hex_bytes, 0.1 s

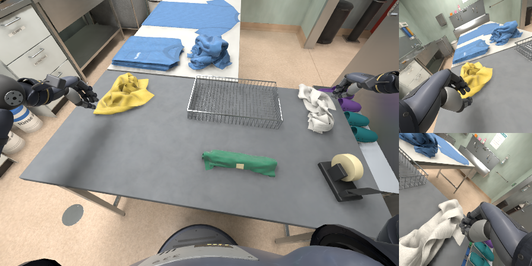R 550 459 514, -5 98 17, -8 -17 98, 0, tips 14 44 122, 22 51 126, 3 50 126, -13 51 122, -28 53 109. L -351 389 403, 24 95 20, 10 18 -98, 12, tips 15 -34 124, 21 -60 126, 4 -60 125, -13 -61 121, -27 -63 109. Base. Head -6 54. Camera 1371, 0 81 58, 100 0 0

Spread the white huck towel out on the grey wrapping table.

7F280780980E7FC81DECD7FA77380D80787680E80087F80C8008868067F986E806800800800800800800DF4800800800800800800800800800800800800800800800800800800800800
